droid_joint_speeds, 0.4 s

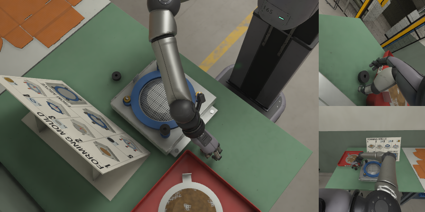R joints 85 20 70 77 -60 -39 -51, 492 83 34, 0 0 -100, -1 100 0, 56, tips 13 5 105, 20 74 106, 5 73 105, -8 34 55. Torso joints 805. Base. Camera 768 176 991, -27 -29 -92, -68 74 -3

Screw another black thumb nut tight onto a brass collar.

[-0.13, -0.02, 0.03, -0.08, -0.06, 0.02, -0.05, 0.63, 0.000, 0.035, 0.000, 0.000, -0.037, 0.000, 0.000, -0.039, 0.000, 0.000, 0.000, 0.000, 0.001, 0.000, 0.000, 0.000]
